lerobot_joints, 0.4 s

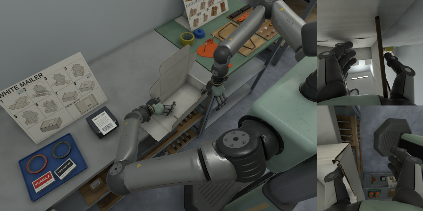R joints 98 27 -118 123 -65 -4 -3, 371 -111 40, -6 1 -100, -99 -10 6, 93, tips 0 -57 146, 23 54 148, 0 53 148, -23 54 148. L joints 56 55 -85 98 -24 20 -52, 533 83 43, 18 -85 -49, 98 11 16, 70, tips 0 45 145, 23 -48 146, 0 -43 147, -23 -43 146. Torso joints 745. Base. Camera 59 515 961, 43 -35 -83, -65 -76 -2
{"right_j1.pos": 97.5, "right_j2.pos": 27.1, "right_j3.pos": -117.7, "right_j4.pos": 123.3, "right_j5.pos": -65.4, "right_j6.pos": -3.9, "right_j7.pos": -3.0, "right_grip.pos": 74, "right_thumb_x.pos": 0.0, "right_thumb_y.pos": -57.1, "right_thumb_z.pos": 146.1, "right_index_x.pos": 23.0, "right_index_y.pos": 54.3, "right_index_z.pos": 147.6, "right_middle_x.pos": 0.0, "right_middle_y.pos": 53.5, "right_middle_z.pos": 147.5, "right_ring_x.pos": -23.0, "right_ring_y.pos": 53.7, "right_ring_z.pos": 147.7, "left_j1.pos": 55.7, "left_j2.pos": 54.5, "left_j3.pos": -84.9, "left_j4.pos": 97.6, "left_j5.pos": -23.8, "left_j6.pos": 19.8, "left_j7.pos": -51.7, "left_grip.pos": 56, "left_thumb_x.pos": 0.0, "left_thumb_y.pos": 44.7, "left_thumb_z.pos": 144.9, "left_index_x.pos": 23.0, "left_index_y.pos": -48.1, "left_index_z.pos": 146.0, "left_middle_x.pos": 0.0, "left_middle_y.pos": -43.2, "left_middle_z.pos": 146.7, "left_ring_x.pos": -23.0, "left_ring_y.pos": -42.7, "left_ring_z.pos": 146.5, "t1.pos": 745.4, "forward.pos": 0.0, "left.pos": 0.0, "turn_left.pos": 0.0}

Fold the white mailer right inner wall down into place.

{"right_j1.pos": 96.7, "right_j2.pos": 21.7, "right_j3.pos": -116.8, "right_j4.pos": 113.1, "right_j5.pos": -63.0, "right_j6.pos": -1.3, "right_j7.pos": -5.1, "right_grip.pos": 79, "right_thumb_x.pos": 0.0, "right_thumb_y.pos": -59.9, "right_thumb_z.pos": 144.8, "right_index_x.pos": 23.0, "right_index_y.pos": 58.4, "right_index_z.pos": 146.5, "right_middle_x.pos": 0.0, "right_middle_y.pos": 58.1, "right_middle_z.pos": 146.5, "right_ring_x.pos": -23.0, "right_ring_y.pos": 57.9, "right_ring_z.pos": 146.7, "left_j1.pos": 55.4, "left_j2.pos": 53.9, "left_j3.pos": -85.9, "left_j4.pos": 96.3, "left_j5.pos": -24.0, "left_j6.pos": 19.9, "left_j7.pos": -54.2, "left_grip.pos": 56, "left_thumb_x.pos": 0.0, "left_thumb_y.pos": 43.9, "left_thumb_z.pos": 145.0, "left_index_x.pos": 23.0, "left_index_y.pos": -61.5, "left_index_z.pos": 146.0, "left_middle_x.pos": 0.0, "left_middle_y.pos": -43.3, "left_middle_z.pos": 146.4, "left_ring_x.pos": -23.0, "left_ring_y.pos": -42.6, "left_ring_z.pos": 146.5, "t1.pos": 744.6, "forward.pos": 0.1, "left.pos": 0.1, "turn_left.pos": 0.0}
